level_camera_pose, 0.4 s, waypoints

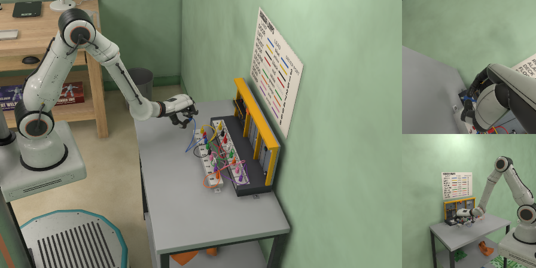R 7 1165 1441, 54 84 11, 53 -44 73, 0, tips 25 51 154, 27 79 157, 9 64 89, -15 61 79, -31 60 72. Base. Camera 2033, 3 65 76, 100 -4 0
R502791610554584511553456573000t500500500i500500500m500500500r500500500l500500500 B500500500

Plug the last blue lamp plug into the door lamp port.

R518785612572564472556471578001t502513494i502487492m500499501r500501500l501499500
